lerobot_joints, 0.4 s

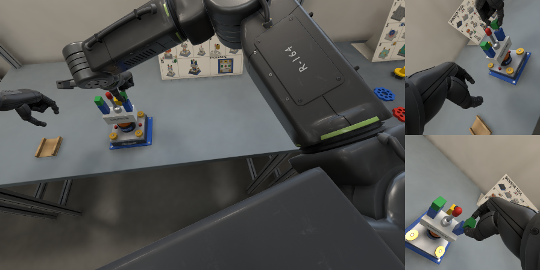R joints 110 1 -117 85 73 -71 105, 572 52 204, 3 1 -100, 96 -28 2, 8, tips 13 25 104, 13 55 105, 5 38 52, -9 35 47, -18 35 42. L joints 92 62 -95 95 97 -50 -10, 571 262 201, 1 0 -100, -76 66 -1, 21, tips 13 -16 104, 13 -63 105, 5 -36 62, -8 -33 55, -18 -33 50. Torso joints 746. Base. Head -23 57. Camera 119 -25 583, 50 -21 -84, -39 -92 0
{"right_j1.pos": 110.3, "right_j2.pos": 1.4, "right_j3.pos": -117.1, "right_j4.pos": 84.7, "right_j5.pos": 73.4, "right_j6.pos": -71.1, "right_j7.pos": 105.1, "right_grip.pos": 10, "right_thumb_x.pos": 12.5, "right_thumb_y.pos": 25.2, "right_thumb_z.pos": 103.9, "right_index_x.pos": 12.6, "right_index_y.pos": 54.6, "right_index_z.pos": 104.9, "right_middle_x.pos": 5.5, "right_middle_y.pos": 37.6, "right_middle_z.pos": 52.3, "right_ring_x.pos": -8.9, "right_ring_y.pos": 35.5, "right_ring_z.pos": 46.6, "right_little_x.pos": -18.5, "right_little_y.pos": 35.0, "right_little_z.pos": 42.5, "left_j1.pos": 92.4, "left_j2.pos": 61.7, "left_j3.pos": -94.6, "left_j4.pos": 94.7, "left_j5.pos": 96.9, "left_j6.pos": -50.4, "left_j7.pos": -10.5, "left_grip.pos": 26, "left_thumb_x.pos": 12.8, "left_thumb_y.pos": -16.2, "left_thumb_z.pos": 104.1, "left_index_x.pos": 12.9, "left_index_y.pos": -62.6, "left_index_z.pos": 105.5, "left_middle_x.pos": 5.1, "left_middle_y.pos": -36.4, "left_middle_z.pos": 62.3, "left_ring_x.pos": -8.1, "left_ring_y.pos": -33.4, "left_ring_z.pos": 55.1, "left_little_x.pos": -17.6, "left_little_y.pos": -32.9, "left_little_z.pos": 49.9, "t1.pos": 746.4, "forward.pos": 0.0, "left.pos": 0.0, "turn_left.pos": 0.0, "pan.pos": -22.8, "tilt.pos": 57.2}

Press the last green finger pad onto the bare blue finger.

{"right_j1.pos": 109.9, "right_j2.pos": 1.4, "right_j3.pos": -117.3, "right_j4.pos": 84.9, "right_j5.pos": 73.0, "right_j6.pos": -70.9, "right_j7.pos": 105.6, "right_grip.pos": 0, "right_thumb_x.pos": 13.5, "right_thumb_y.pos": 38.0, "right_thumb_z.pos": 99.9, "right_index_x.pos": 14.6, "right_index_y.pos": 42.1, "right_index_z.pos": 100.8, "right_middle_x.pos": 5.5, "right_middle_y.pos": 37.7, "right_middle_z.pos": 52.2, "right_ring_x.pos": -9.1, "right_ring_y.pos": 35.7, "right_ring_z.pos": 46.5, "right_little_x.pos": -18.1, "right_little_y.pos": 35.0, "right_little_z.pos": 42.4, "left_j1.pos": 92.4, "left_j2.pos": 61.7, "left_j3.pos": -94.6, "left_j4.pos": 94.7, "left_j5.pos": 96.9, "left_j6.pos": -50.4, "left_j7.pos": -10.5, "left_grip.pos": 25, "left_thumb_x.pos": 12.9, "left_thumb_y.pos": -16.3, "left_thumb_z.pos": 104.1, "left_index_x.pos": 12.9, "left_index_y.pos": -61.6, "left_index_z.pos": 105.1, "left_middle_x.pos": 5.1, "left_middle_y.pos": -36.5, "left_middle_z.pos": 62.1, "left_ring_x.pos": -8.1, "left_ring_y.pos": -33.5, "left_ring_z.pos": 55.1, "left_little_x.pos": -17.8, "left_little_y.pos": -33.3, "left_little_z.pos": 49.4, "t1.pos": 746.4, "forward.pos": 0.0, "left.pos": 0.0, "turn_left.pos": 0.0, "pan.pos": -22.8, "tilt.pos": 57.2}
